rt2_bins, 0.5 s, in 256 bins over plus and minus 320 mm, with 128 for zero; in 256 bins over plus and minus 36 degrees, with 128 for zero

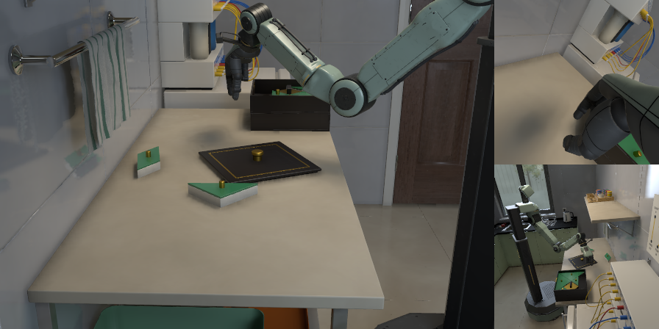R 354 -645 940, 8 -2 -100, -24 -97 0, 19, tips 19 29 149, 20 83 150, 8 51 88, -13 48 79. Base. Camera 1129 875 1332, -45 -83 -34, -88 48 0

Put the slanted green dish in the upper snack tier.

0 179 149 128 126 118 163 212 128 128 128 128 128 128 128 128 128 128 128 128 128 128 128
